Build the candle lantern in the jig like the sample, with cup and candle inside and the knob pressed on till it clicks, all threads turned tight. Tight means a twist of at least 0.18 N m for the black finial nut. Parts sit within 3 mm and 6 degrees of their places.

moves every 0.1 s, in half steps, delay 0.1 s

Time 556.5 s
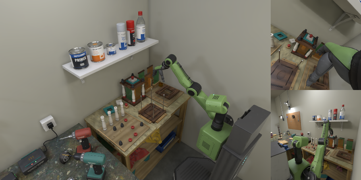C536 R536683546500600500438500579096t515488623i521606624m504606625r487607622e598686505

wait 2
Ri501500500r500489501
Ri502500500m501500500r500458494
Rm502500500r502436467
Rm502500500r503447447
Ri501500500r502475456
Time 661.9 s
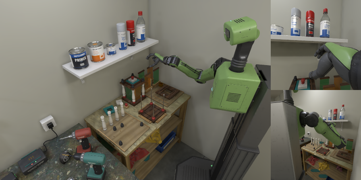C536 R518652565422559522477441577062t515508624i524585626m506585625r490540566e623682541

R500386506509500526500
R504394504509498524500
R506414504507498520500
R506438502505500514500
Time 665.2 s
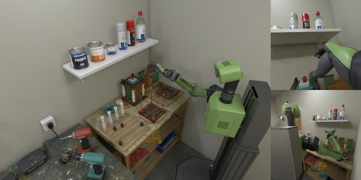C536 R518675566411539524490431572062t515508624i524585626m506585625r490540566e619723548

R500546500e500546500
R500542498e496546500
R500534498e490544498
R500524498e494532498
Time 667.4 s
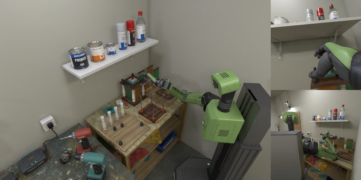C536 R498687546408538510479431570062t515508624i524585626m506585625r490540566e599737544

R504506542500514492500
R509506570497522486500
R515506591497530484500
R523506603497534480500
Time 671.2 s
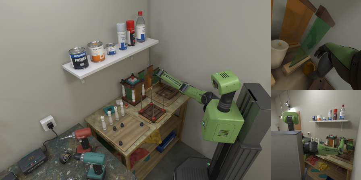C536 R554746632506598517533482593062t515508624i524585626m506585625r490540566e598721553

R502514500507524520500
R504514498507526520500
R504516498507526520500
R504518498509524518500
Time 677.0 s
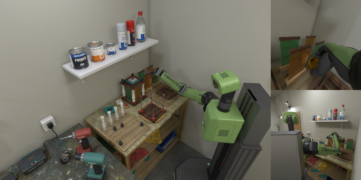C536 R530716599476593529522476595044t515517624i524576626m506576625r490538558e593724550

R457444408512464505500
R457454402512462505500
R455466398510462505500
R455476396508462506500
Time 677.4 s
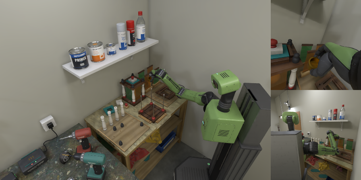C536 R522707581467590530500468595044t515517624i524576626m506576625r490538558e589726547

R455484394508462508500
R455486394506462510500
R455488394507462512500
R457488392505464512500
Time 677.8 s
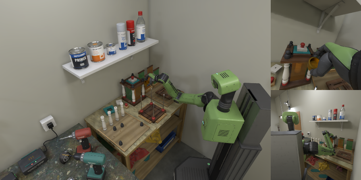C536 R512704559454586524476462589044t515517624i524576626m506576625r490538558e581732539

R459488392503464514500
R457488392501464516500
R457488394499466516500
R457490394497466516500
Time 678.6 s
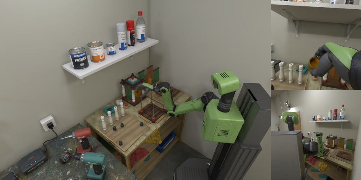C536 R494699514432573495446454571044t515517624i524576626m506576625r490538558e565745511

R481494443496484508500
R493496470
R497498488498498502500
hold
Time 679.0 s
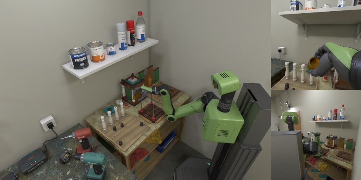C536 R490698504429569486441453566044t515517624i524576626m506576625r490538558e561747500

hold
R500500500500500500500
hold
R502502500
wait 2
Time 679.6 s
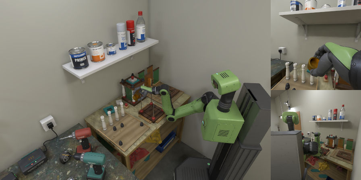C536 R490698504429569486441453566044t515517624i524576626m506576625r490538558e561747500

hold
B500500498
B500500491
B500500479
B500500467
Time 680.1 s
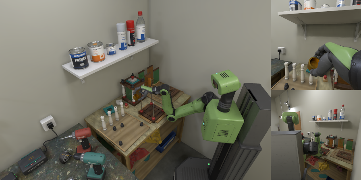C536 R491698506429569487442453567044t515517624i524576626m506576625r490538558e562747500

R502500502 B500500457
B500500448
B500500439
R502498500 B500500432
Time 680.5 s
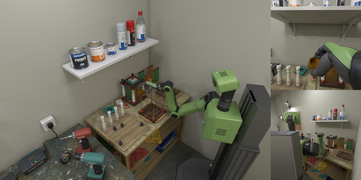C536 R503698524428569497452453574044t515517624i524576626m506576625r490538558e570747508

R502498502 B500500427
R502498502500500500500 B500500423
B500500420
B500500418
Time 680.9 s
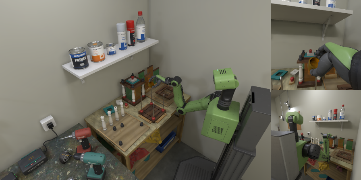C536 R526698550429569513469453583044t515517624i524576626m506576625r490538558e588747520

B500500419
B500500420
B500500424
B500500429
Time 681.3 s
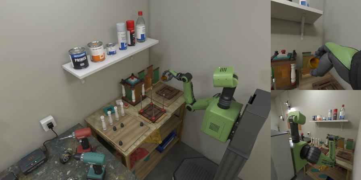C536 R557698572434569529490453588044t515517624i524576626m506576625r490538558e610747527

B500500436
B500500444
B500500453
R498500498 B500500462
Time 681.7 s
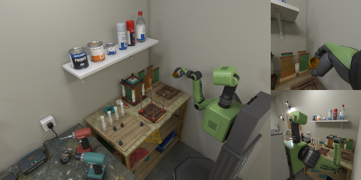C536 R583698583440569541506453588044t515517624i524576626m506576625r490538558e629747530

B500500472
B500500483
R498498500 B498500494
B488500500
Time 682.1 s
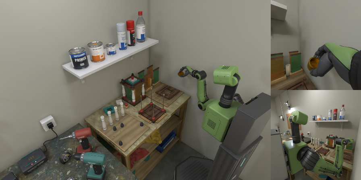C536 R594698586443569545512453588044t515517624i524576626m506576625r490538558e637747529

B472500502
B457500501
B449500500
B449500500
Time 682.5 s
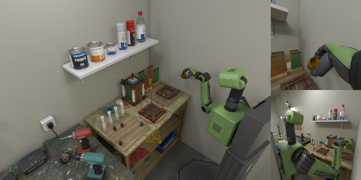C536 R602698572443569545512453588044t515517624i524576626m506576625r490538558e645747516

B457500500
B471500500
B488500501
B498500507
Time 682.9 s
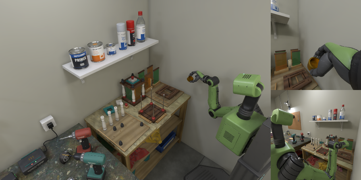C536 R610697561443569545512453587044t515517624i524576626m506576625r490538558e652747506

B502500518
B501500531
R498496496 B500500542
B499500552
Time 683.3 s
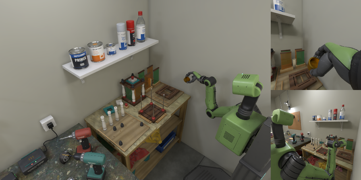C536 R597698558440569540505453588044t515517624i524576626m506576625r490538558e644747505

R498500498500500500500 B500500560
R498500498 B500500568
B500500574
B500500578
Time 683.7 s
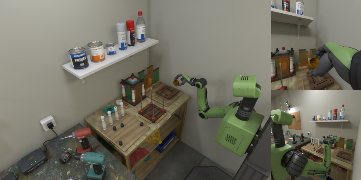C536 R572698548434569529490454588044t515517624i524576626m506576625r490538558e631747504

R500498498 B500500580
R500498498500500500500 B500500580
R500498498 B500500578
B500500575
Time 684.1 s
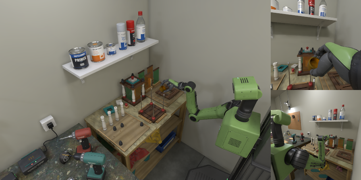C536 R542698526429569513470454583044t515517624i524576626m506576625r490538558e609747497

R500500500 B500500570
B500500563
B500500553
B500500544
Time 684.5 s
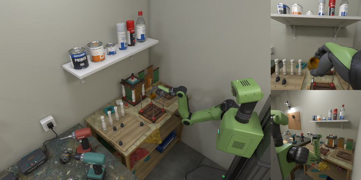C536 R520698503428569498454453575044t515517624i524576626m506576625r490538558e591747488

R502498500 B500500533
B500500521
R502498502 B500500509
hold
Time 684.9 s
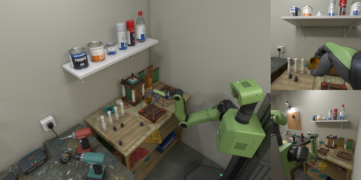C536 R512698492428569492447453571044t515517624i524576626m506576625r490538558e583747482

hold
R502500500
hold
R500500500500500500500
R500498500
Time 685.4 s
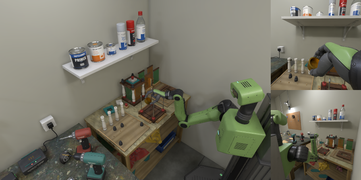C536 R513698492428569493448453571044t515517624i524576626m506576625r490538558e583747482

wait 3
R499506518502504496500
R498512540504508492500
R497518568503516488500
R498522590505520486500
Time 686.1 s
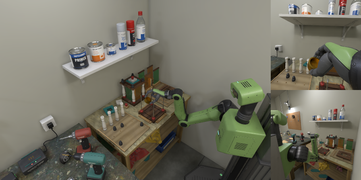C536 R513700498431572497449454573044t515517624i524576626m506576625r490538558e585746487

R503534602503522484500
R509550598501522480500
R512574578495520476500
R513592553491516474500
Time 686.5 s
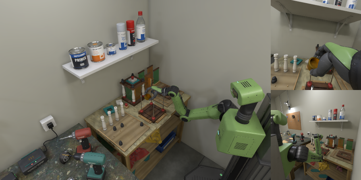C536 R513707516440579507454459579044t515517624i524576626m506576625r490538558e590744496

R516606531487512475500
R521610519487512475500
R525608513487510475500
R527600511487510477500
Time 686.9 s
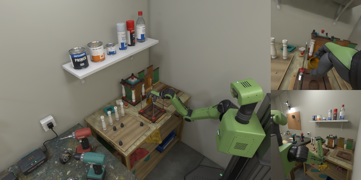C536 R517729524456590505456474586044t515517624i524576626m506576625r490538558e598749499

R522578507489508481500
R518554505493506486500
R512526503498502492500
hold
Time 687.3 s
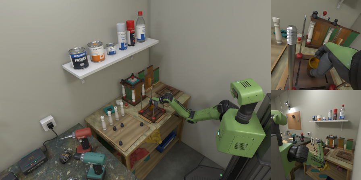C536 R522747526469595500459487590044t515517624i524576626m506576625r490538558e603753498

R500498500
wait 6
R500496498
hold
R500498500
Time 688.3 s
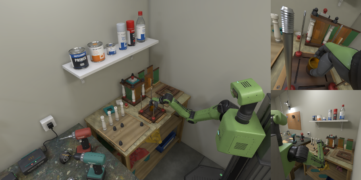C536 R523748526470596500459488590044t515517624i524576626m506576625r490538558e604753498

hold
R500502500
R500508500502498496500
R500518500504494494500
R500522498504492492500
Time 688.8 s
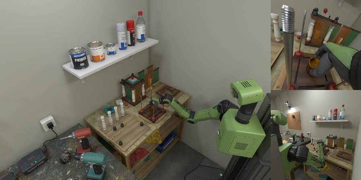C536 R523748526471596500458488590044t515517624i524576626m506576625r490538558e604753498

R502522498504492492500
R500516500
R500510500
R500504500
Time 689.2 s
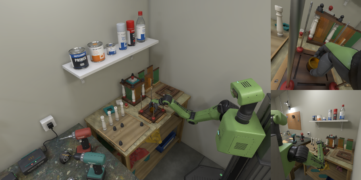C536 R523753526476597500453488587044t515517624i524576626m506576625r490538558e605754497

R500502498500498500500
R498500498
R494500496500498500500
R496500496
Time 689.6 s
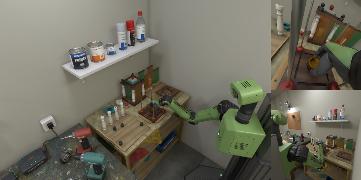C536 R523754526476597500452488587044t515517624i524576626m506576625r490538558e605755497

R498502498
R502504500498504504500
R504504500496508508500
R504504502497510510500
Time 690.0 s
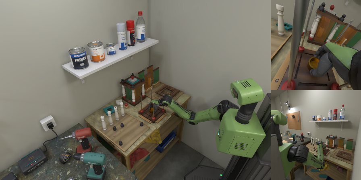C536 R522754526475597500453488587044t515517624i524576626m506576625r490538558e605755496

R504502502496508508500
R502502500496506504500
R502500500
R500500500500500500500
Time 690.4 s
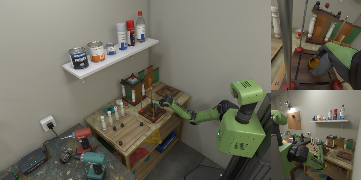C536 R523755526470595499459488590044t515517624i524576626m506576625r490538558e608756497

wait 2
Rt501513498i499494499m500493498
Rt500504500i500498500m500498500
Rt500499500i500501500m500501500
Rt500498500i500502500m500502500
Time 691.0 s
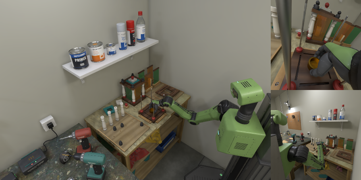C536 R523755526470595499459488590046t515516625i524577626m506577626r490538558e608756497

Rt500497500i500503500m500503500
Rt500496500i500504500m500504500
Rt500493500i500506500m500506500r500501504
Rt500493500
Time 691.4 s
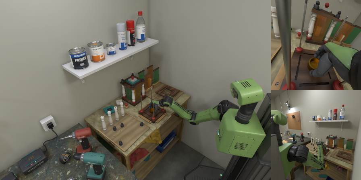C536 R523755526470595499459488590052t515513624i524580626m507580625r490538559e608756497

Rt500494500r500501505
Rt500495500r500501504
Rr500501503
Rt500498500r500501502
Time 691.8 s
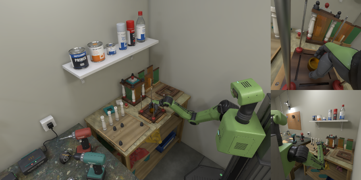C536 R523755526470595499459488590062t515508625i524584626m507584625r490539564e607756497

hold
hold
Rt500500499
hold
Rt500501500
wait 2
Rt499502500
hold
Rt499502500
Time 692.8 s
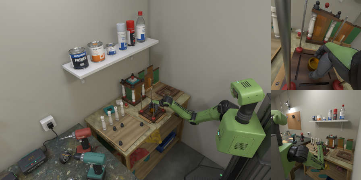C536 R523755526470595499459488590061t515508624i524584626m507584625r490540566e607756497

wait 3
R502486500t499501500
R502470500500502500500
R500458500
R498450500500502502500t501500500
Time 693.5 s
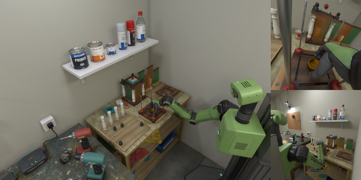C536 R523752526470595499459488591060t514510624i524584626m507584625r490540566e606755497

R490432497500502508500
R480414491499502516500
R471400485497502526500
R467396480498502532500
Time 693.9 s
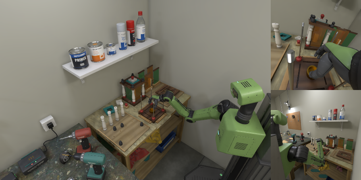C536 R521738525464593499462486591060t515510624i524584626m507584625r490540566e599750498

R464396470494502538500
R462404460488502541500
R459420440482498539500
R458442420476494533500
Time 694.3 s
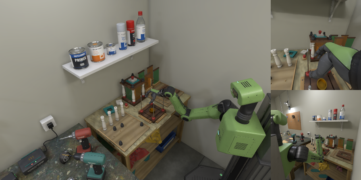C536 R512716519441581496468481593060t515510624i524584626m507584625r490540566e590744497

R461468404469492526500
R465490394465490520500
R471514391461492512500
R477534393458492504500
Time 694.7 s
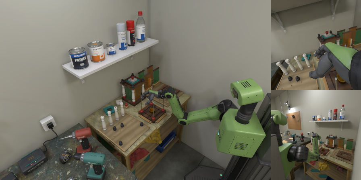C536 R503708497427563475465497594060t515510624i524584626m507584625r490540566e581745480

R485552397458494494500
R493562402459494488500
R501568408461496482500
R506568416463498480500
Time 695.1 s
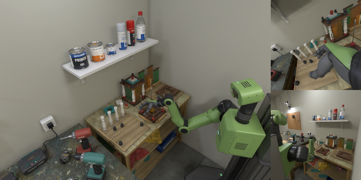C536 R500717477430556456462523590060t515510624i524584626m507584625r490540566e580749467

R509554431471498483500
R508538452481498487500
R505518476490500495500
R502508492496500498500
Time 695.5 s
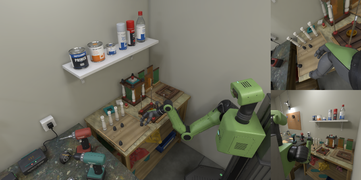C536 R502728463436553444465545582060t515510624i524584626m507584625r490540566e582753456

R500500498
hold
R500498500
R500494500
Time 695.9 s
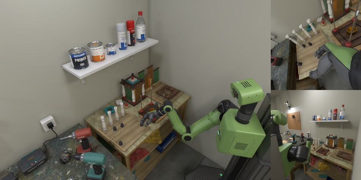C536 R502729461437553443466547581060t515510624i524584626m507584625r490540566e582753455

R500484500e500484500
R500474500e502472500
R500464500e502462500
R500456500e498458502
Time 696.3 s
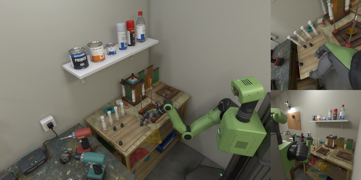C536 R502725461437553443466547581060t515510624i524584626m507584625r490540566e582750455

R500446500e492450502
R500450500e494452502
R500456500e498456502
R500460500e500458500
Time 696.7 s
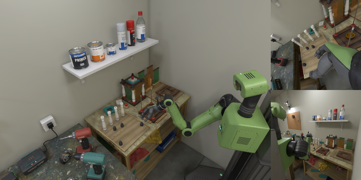C536 R502714461437553443466547581060t515510624i524584626m507584625r490540566e581740455

R500458500e500458500
R500460500e500458500
R502462500e502460500
R500460500e500458500
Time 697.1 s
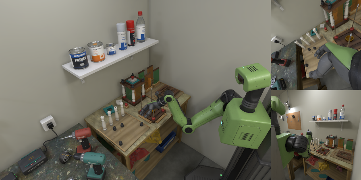C536 R502706461437553443466547581060t515510624i524584626m507584625r490540566e581731455

R500458500e500458500
R500456500e498456500
R500456500e498456500
R500460500e500458500
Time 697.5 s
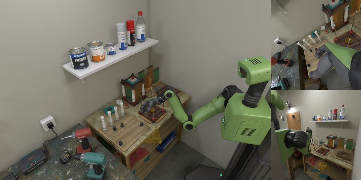C536 R502696461437553443466547581060t515510624i524584626m507584625r490540566e581720455

R500460500e502460500
R500460500e502460500
R500458500e500458500
R500458500e500458500
